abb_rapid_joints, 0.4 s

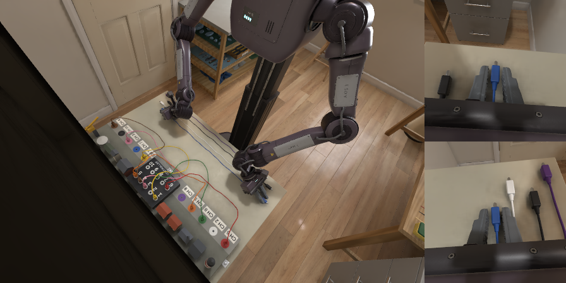R joints 16 29 -72 73 11 -98 -41, 340 -303 815, 1 -79 -62, -100 -1 0, 19. L joints 11 37 -64 76 2 -93 -35, 330 375 815, -1 79 -61, 100 1 0, 19. Torso joints 924. Base. Camera 738 342 1661, -45 -32 -84, -70 71 10
T_ROB_R: MoveAbsJ [15.8,29.1,-71.9,72.9,11.4,-98.2,-40.6], vmax, fine, tool0;
T_ROB_R: g_MoveTo 18.8;
T_ROB_L: MoveAbsJ [11.5,37.2,-64.4,75.9,1.6,-93.0,-34.7], vmax, fine, tool0;
T_ROB_L: g_MoveTo 18.8;
Set_torso [924.2];
Set_base [0.0,0.0,0.0];

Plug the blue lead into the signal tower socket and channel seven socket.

T_ROB_R: MoveAbsJ [16.0,29.0,-72.3,72.4,11.3,-97.8,-40.6], vmax, fine, tool0;
T_ROB_R: g_MoveTo 0.0;
T_ROB_L: MoveAbsJ [11.7,36.8,-64.6,75.1,1.6,-92.8,-34.6], vmax, fine, tool0;
T_ROB_L: g_MoveTo 0.0;
Set_base [-0.1,0.0,0.0];
